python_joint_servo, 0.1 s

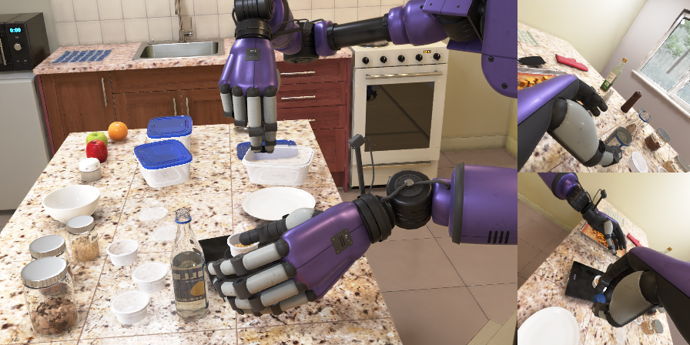R joints 41 71 -21 112 89 -76 -10, 667 -524 237, 2 0 -100, 76 65 1, 20, tips 26 59 216, 41 105 218, 11 105 219, -17 75 98, -39 74 89. L joints 70 0 -81 65 5 -36 145, 989 -290 162, 33 -87 -38, -94 -35 1, 100, tips 26 -18 217, 37 -145 220, 7 -145 219, -22 -146 213, -48 -149 191. Torso joints 543. Camera 1606 408 740, -64 -65 -41, -70 71 -4
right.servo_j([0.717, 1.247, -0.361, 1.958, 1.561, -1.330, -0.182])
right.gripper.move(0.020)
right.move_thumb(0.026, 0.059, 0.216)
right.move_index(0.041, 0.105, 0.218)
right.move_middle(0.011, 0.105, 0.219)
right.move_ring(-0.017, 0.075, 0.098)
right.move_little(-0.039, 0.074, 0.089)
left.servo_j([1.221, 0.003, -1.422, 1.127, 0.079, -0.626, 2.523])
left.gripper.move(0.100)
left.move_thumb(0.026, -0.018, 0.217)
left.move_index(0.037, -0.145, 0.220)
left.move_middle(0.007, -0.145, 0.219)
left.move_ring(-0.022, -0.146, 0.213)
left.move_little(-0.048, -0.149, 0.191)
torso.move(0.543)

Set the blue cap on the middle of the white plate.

right.servo_j([0.568, 1.344, -0.318, 1.995, 1.617, -1.225, -0.213])
right.gripper.move(0.006)
right.move_thumb(0.028, 0.084, 0.208)
right.move_index(0.040, 0.093, 0.215)
right.move_middle(0.010, 0.091, 0.213)
right.move_ring(-0.017, 0.076, 0.097)
right.move_little(-0.038, 0.074, 0.089)
left.servo_j([1.222, 0.004, -1.421, 1.130, 0.079, -0.631, 2.522])
left.move_middle(0.007, -0.145, 0.220)
left.move_ring(-0.022, -0.146, 0.212)
